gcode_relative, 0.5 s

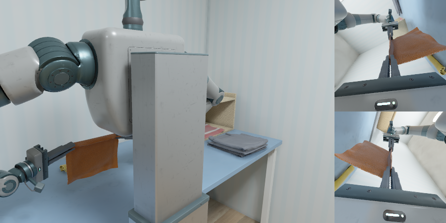R 332 -117 218, 30 95 12, -33 -2 95, 5. L 335 104 219, 26 -96 14, 33 -5 -94, 5. Base. Camera -556 467 563, 68 -70 -22, -71 -70 1

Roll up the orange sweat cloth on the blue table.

T1 G91 G1 X1.5 Y-0.2 Z-3.0 A-0.4 B-19.3 C-0.1 S4.5
T2 G91 G1 X2.2 Y0.5 Z-3.4 A-0.3 B-19.3 C-0.3 S4.5
